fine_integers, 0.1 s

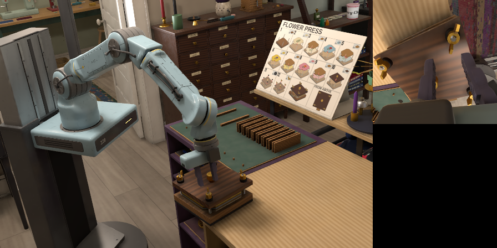R 708 -249 125, 16 -9 -98, -63 -77 -3, 34. Base. Camera 1143 -1207 788, -42 80 -42, 90 42 -10
70840,-24881,12545,29130,-10464,2812,3398,0,0,0

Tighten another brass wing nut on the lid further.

71252,-26904,12071,29673,-8018,3263,3397,2,0,1
